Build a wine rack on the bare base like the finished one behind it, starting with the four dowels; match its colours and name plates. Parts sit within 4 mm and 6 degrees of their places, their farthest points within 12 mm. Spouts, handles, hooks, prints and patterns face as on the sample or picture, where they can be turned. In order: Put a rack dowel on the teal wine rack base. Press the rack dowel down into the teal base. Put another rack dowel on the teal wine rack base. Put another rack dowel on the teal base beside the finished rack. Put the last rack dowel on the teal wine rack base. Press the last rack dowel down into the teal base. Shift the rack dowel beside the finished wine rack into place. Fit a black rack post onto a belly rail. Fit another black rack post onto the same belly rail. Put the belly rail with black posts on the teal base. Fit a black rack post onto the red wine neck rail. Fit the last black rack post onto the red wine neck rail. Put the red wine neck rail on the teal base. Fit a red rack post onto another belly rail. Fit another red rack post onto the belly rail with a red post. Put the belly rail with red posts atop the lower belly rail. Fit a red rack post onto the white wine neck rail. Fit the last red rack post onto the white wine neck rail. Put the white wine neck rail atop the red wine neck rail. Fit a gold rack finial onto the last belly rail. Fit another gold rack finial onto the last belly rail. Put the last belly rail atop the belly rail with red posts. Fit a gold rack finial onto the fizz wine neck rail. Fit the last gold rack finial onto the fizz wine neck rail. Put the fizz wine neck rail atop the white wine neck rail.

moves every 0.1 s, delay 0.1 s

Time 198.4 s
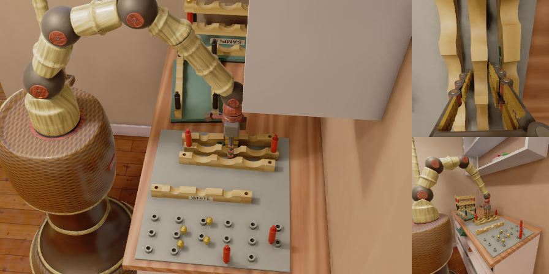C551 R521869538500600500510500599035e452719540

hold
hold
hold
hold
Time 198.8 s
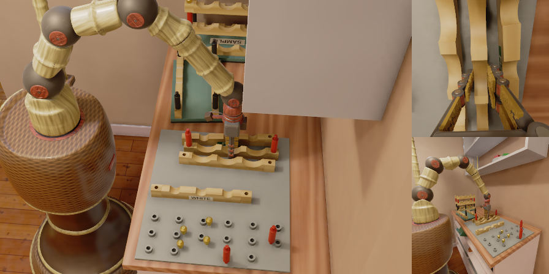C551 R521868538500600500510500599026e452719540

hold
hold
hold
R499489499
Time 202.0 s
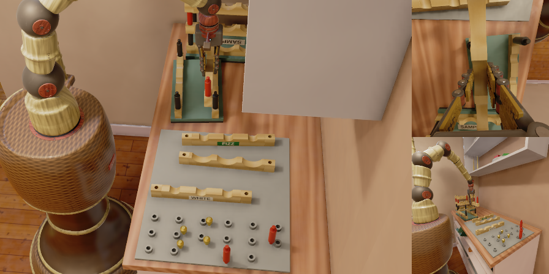C551 R502824598500600500400500502025e422694563

R492501519
R496501509
hold
R499497499
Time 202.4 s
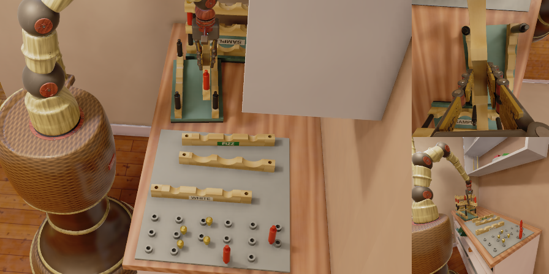C551 R500825605500600500400500500025e421695567

R498497499500499500500
hold
hold
R503500507
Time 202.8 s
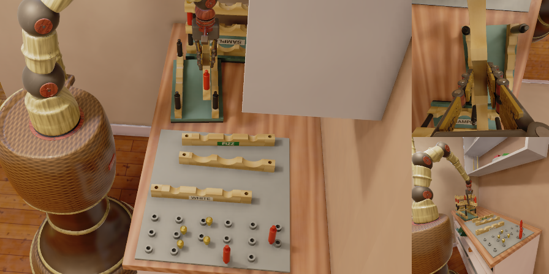C551 R500824605500600500400500500025e421695567

R507502514
R510505522
R512506526
R511506526
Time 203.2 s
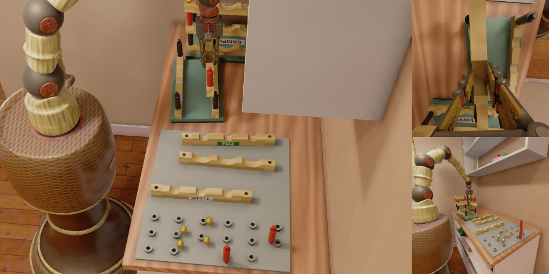C551 R504827612500600500400500500025e425697570

R510506522
R506507514
R502509506
R499508501
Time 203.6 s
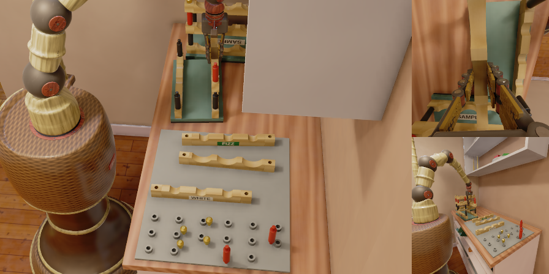C551 R508831620500600500400500500025e431702576

R498507499
R499505499
R499504500
R499503499
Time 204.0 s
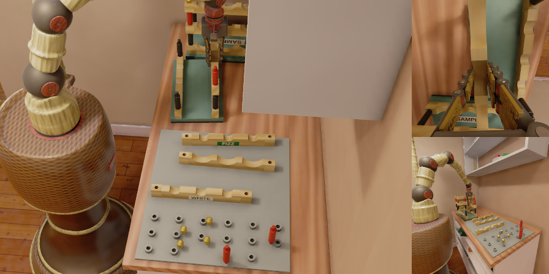C551 R508835620500600500400500500025e432704577

R497504498
R497503498
hold
hold
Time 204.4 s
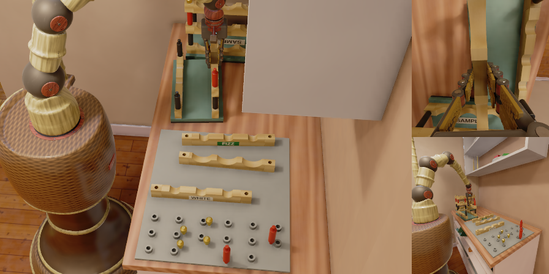C551 R507836620500600500400500500025e433705577

hold
R499500499
R500502500
R500504500
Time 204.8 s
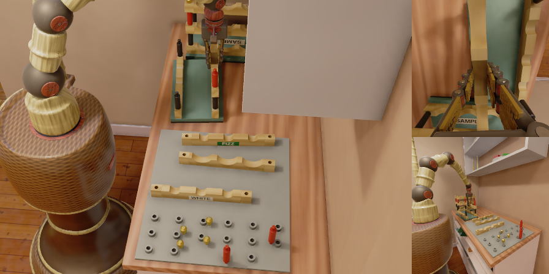C551 R508837620500600500400500500025e433705577

R499505499
R498505499
R498504498
hold
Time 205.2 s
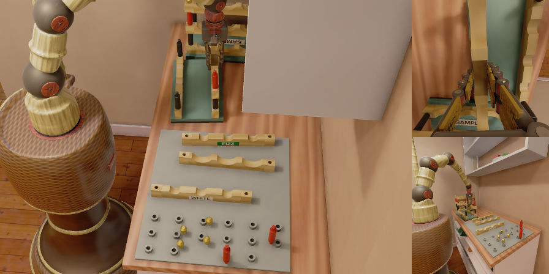C551 R508839621500600500400500500025e434706578

R498504498500500501500
hold
hold
R498500499
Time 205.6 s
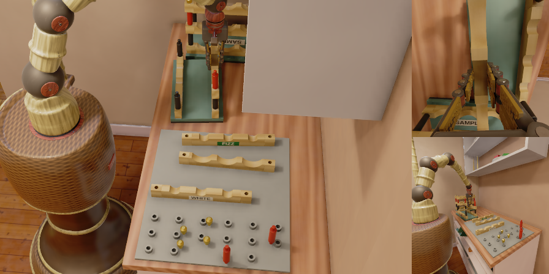C551 R508839621500600500400500500025e434707578

R498498499500500499510
R498498500500500499509
hold
R499498499
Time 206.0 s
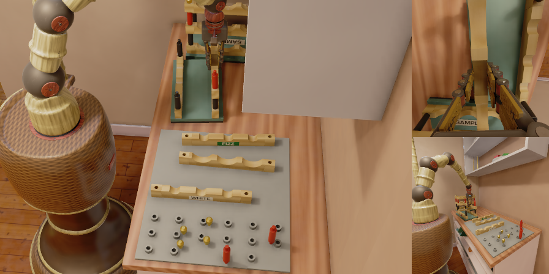C551 R508839621500600500400500500027e434706578

hold
hold
R499496499500500500494
R498488499
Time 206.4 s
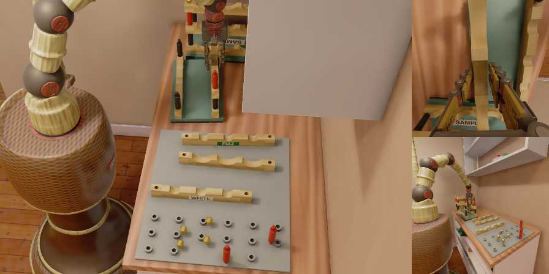C551 R508839620500600500400500500034e434706578

R499479500
R499474500
R498472498
R499465494
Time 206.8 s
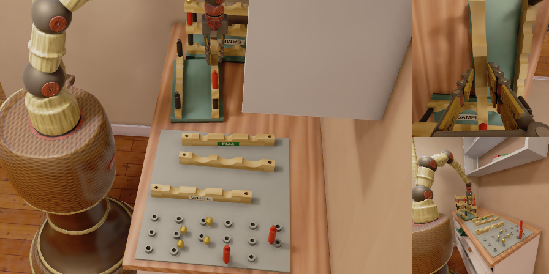C551 R508831621500600500400500500028e431703577

R499457489
R500452479
R499455468
R500465456
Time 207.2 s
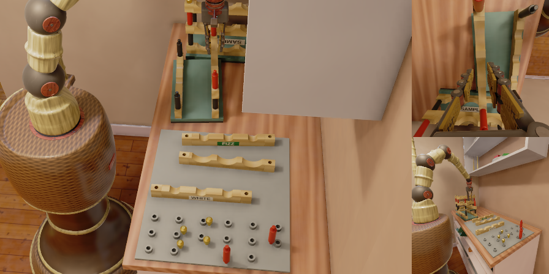C551 R508813614501600500400501500028e425696571

R501476449
R501488444
R502495443
R501501442
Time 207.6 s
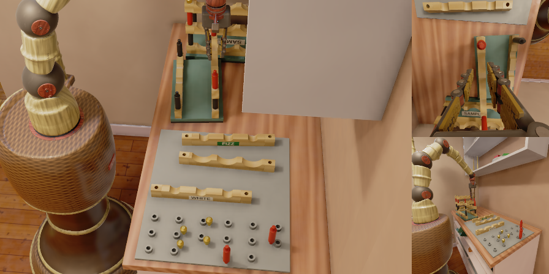C551 R508805593500600501400500500029e419690561

R501504442
R501506442
R500507443
R501507443
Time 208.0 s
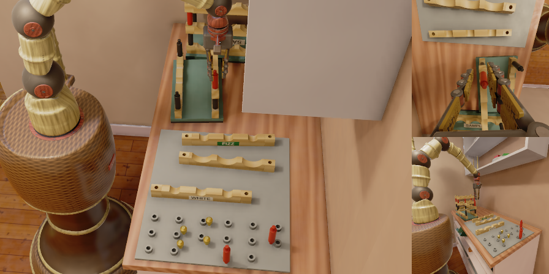C551 R509807568500600501400500500029e417689552

R501507442
R501507442
R501507442
R501507442
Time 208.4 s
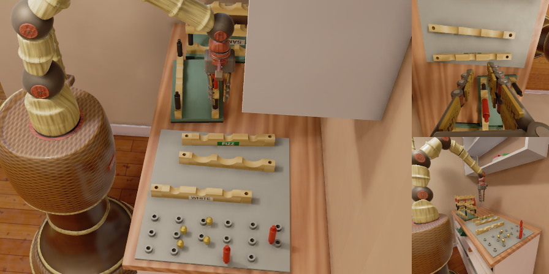C551 R510811544500600501400500500029e418689544

R501506442
R501506442
R501507442
R501508442
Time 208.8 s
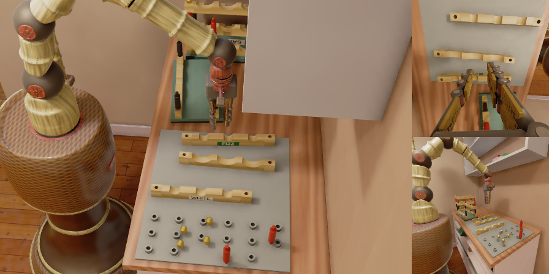C551 R511814520500600501400500500029e420691536

R502507443
R501507443
R501507442
R501507442
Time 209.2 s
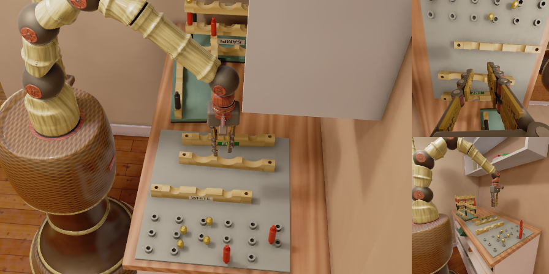C551 R511817496500600501400500500029e425694526

R502507442
R502507443
R501508443
R501510443
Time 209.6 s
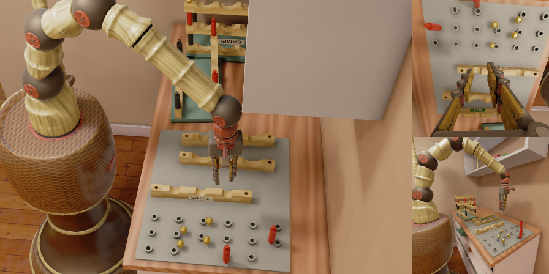C551 R512821472500600502400500500029e430699515

R501512444
R502516446
R502520448
R501526455498500500500
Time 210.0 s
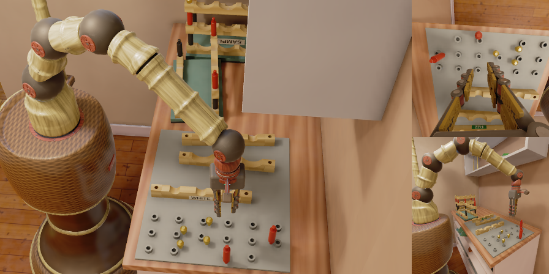C551 R513827448500600502400500500029e435708502

R500530464
R500528479
R500521491
R500510500
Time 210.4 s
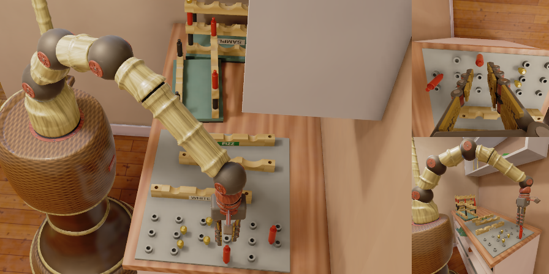C551 R513839434499600501400499500029e439719491

R500503502
hold
hold
R499498501
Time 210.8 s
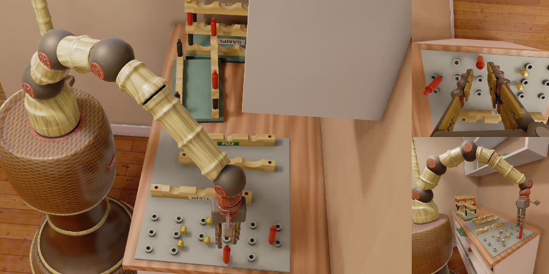C551 R513841434500600500400500500029e440720490

hold
R499502500
R500510498
R500517498
R500518499
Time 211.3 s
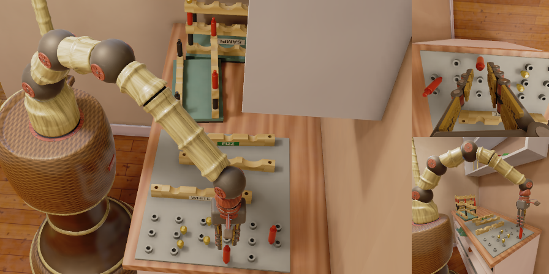C551 R513843433500600500400500500029e441722490

R499512500
R498504501
hold
hold
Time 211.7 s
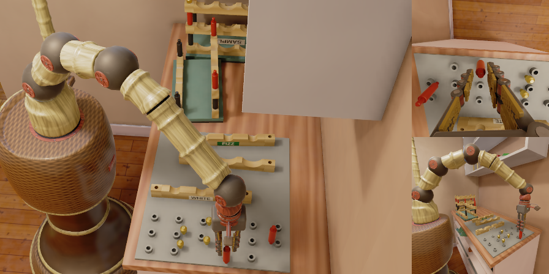C551 R514850433500600500400500500028e442725488

R499498501500500500472
R500499501
hold
hold
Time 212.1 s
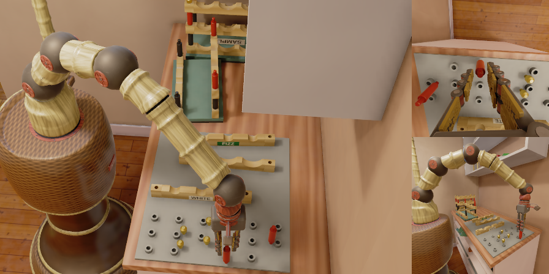C551 R513850433500600500400500500028e442725488

hold
hold
hold
hold
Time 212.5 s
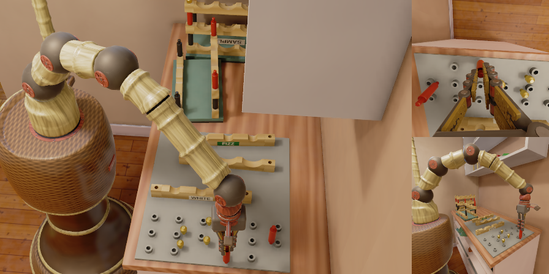C551 R514850433500600500400500500010e442725488

hold
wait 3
R499498503
hold
hold
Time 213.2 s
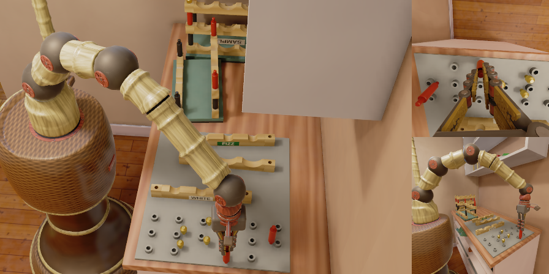C551 R514850433500600500400500500009e442725488

hold
R499489501
R498481502
R496476505
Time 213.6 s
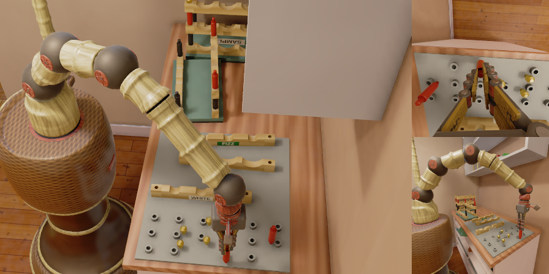C551 R514849433500600500400500500009e442724489

R491477511
R482478521
R472480532
R466485540
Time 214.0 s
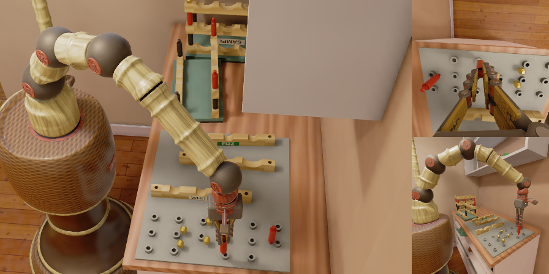C551 R510840437500600500400500500009e437716493

R464488542
R463493543
R464495542
R464496542
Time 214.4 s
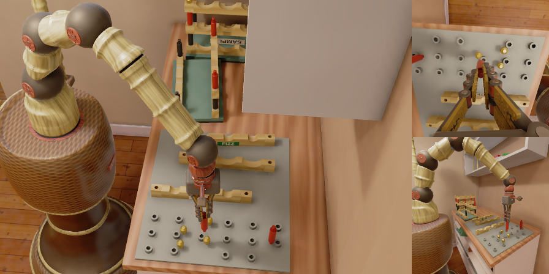C551 R495835455501600499400501500009e426703505

R464496543
R463496543
R463497543
R463498543
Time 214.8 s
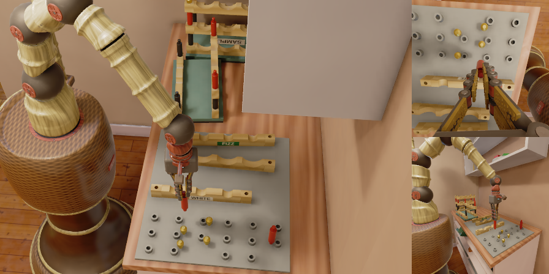C551 R480834472500600499400500500009e414694516

R464499542
R465501540
R469502536
R477504526
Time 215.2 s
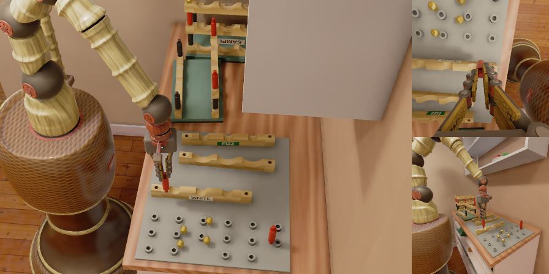C551 R465834490500600499400500500009e402688526

R485506516
R493504507
hold
hold
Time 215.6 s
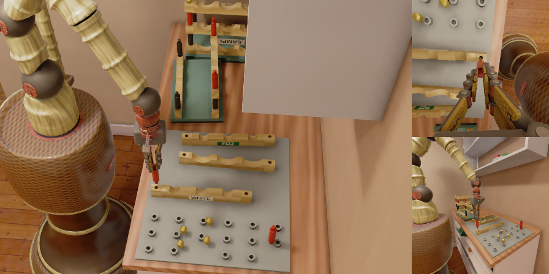C551 R458836499500600500400500500009e398687530

hold
hold
hold
R499499499
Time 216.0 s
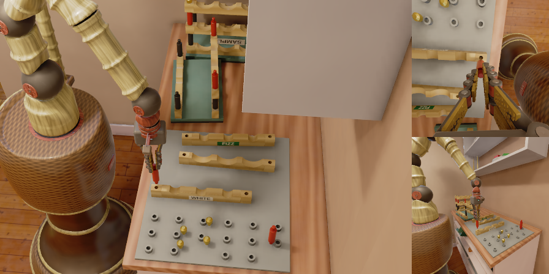C551 R458836498500600500400500500009e398687530

hold
hold
hold
R498504497
R498508494501500499500
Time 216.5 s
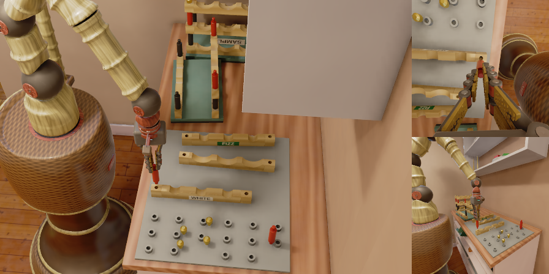C551 R458836498500600500400500500009e398687530

R498507495
R499504497
R498503500499500500500
R498503501
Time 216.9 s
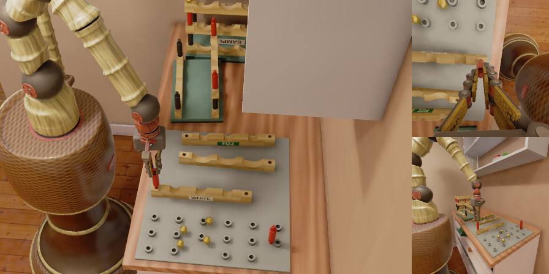C551 R458840496500600501400500500009e400689528

R498504501
R498507501
R498509501
R498510501
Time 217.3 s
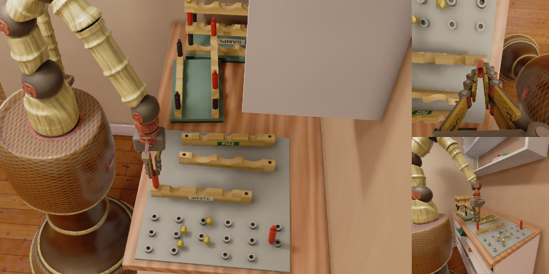C551 R458841496501600500400501500009e401689528

R498512501
R497512501501500501500
R496512502
R495514502
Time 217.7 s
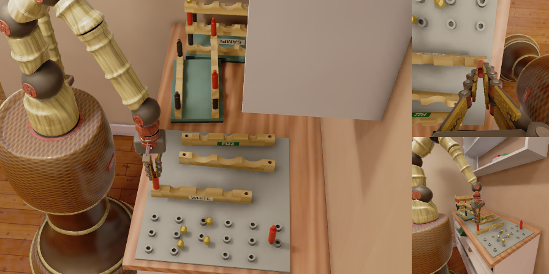C551 R458844496500600500400500500009e403690526

hold
R495515503
hold
hold
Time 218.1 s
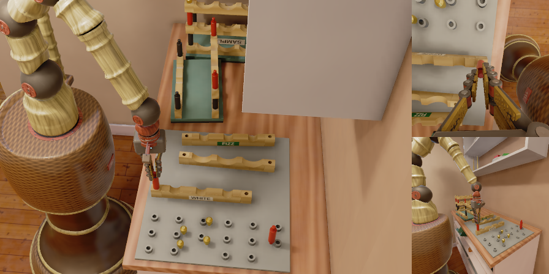C551 R458844496501600500400501500009e404690526

R497507502
R498501501501500500512
R499499500
hold
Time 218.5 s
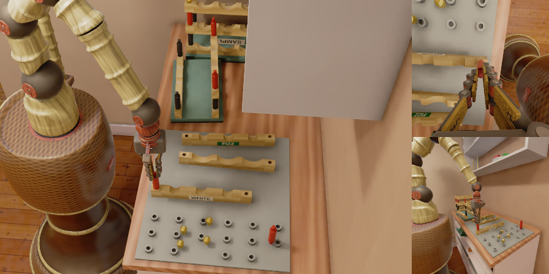C551 R458844496500600500400500500009e403690526

R498499501
hold
hold
R498498500500500500508
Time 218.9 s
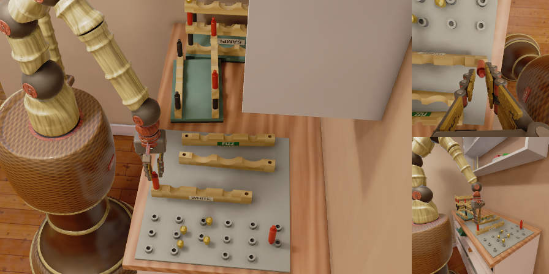C551 R458844496501600501400501499021e403690526

R499492500
R501485499
R508479495
R519478490
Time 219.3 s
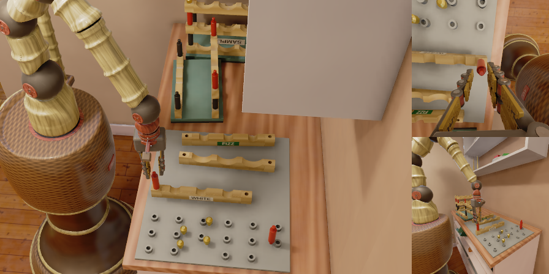C551 R458840496501600500400501500029e401689527

R533483484
R544489478
R548494475
R549496475
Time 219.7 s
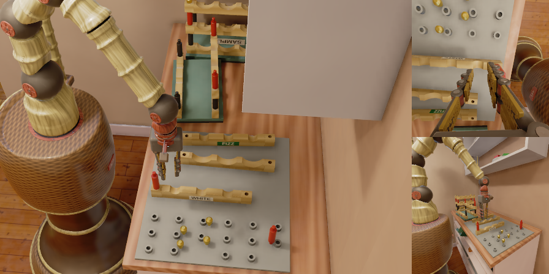C551 R474834488500600501400500499028e407690525

R548498476
R548499476
R548501476
R549501476
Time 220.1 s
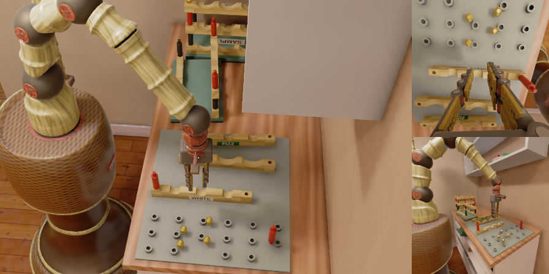C551 R495834478500600501400500499028e421697517

R549502476
R549501476
R548502476
R548501476499500499500
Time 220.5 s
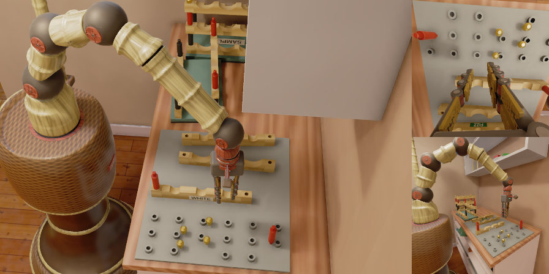C551 R516835467499600501400499499028e436707509

R548502476
R548503476
R546505478
R542506480
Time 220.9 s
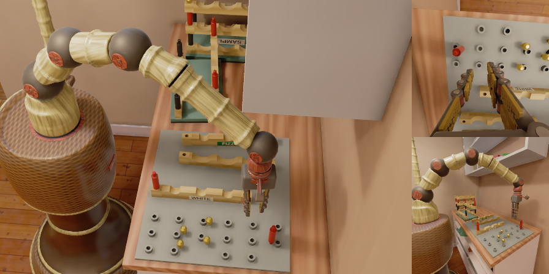C551 R537837456499600501400499499028e450722502

R530507485
R518507491
R507503497
R501499500
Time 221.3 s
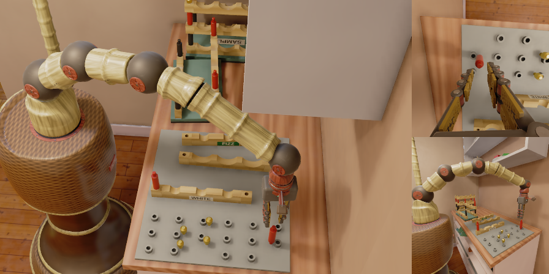C551 R549841450499600501400499499028e460736497

hold
hold
hold
hold
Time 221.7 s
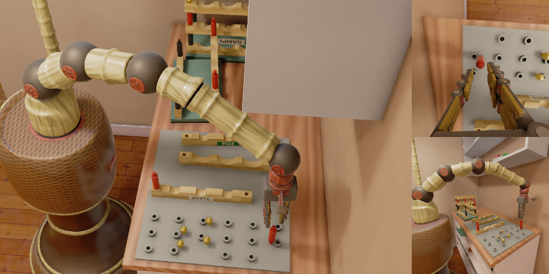C551 R549841450500600500400500499028e460737497

R499498502
R499498502
hold
hold
R499506499
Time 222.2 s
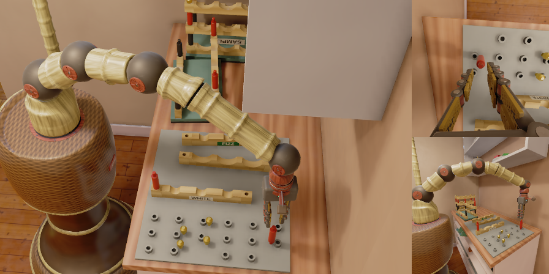C551 R549841451500600500400500499028e460737497

R499514496
R498519497
R499517499
R499509501
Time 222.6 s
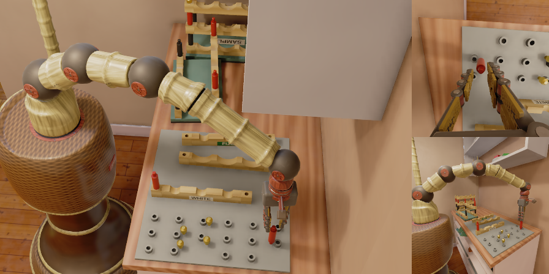C551 R549847449500600500400500500028e461740496

hold
hold
R498498501500500500472
hold
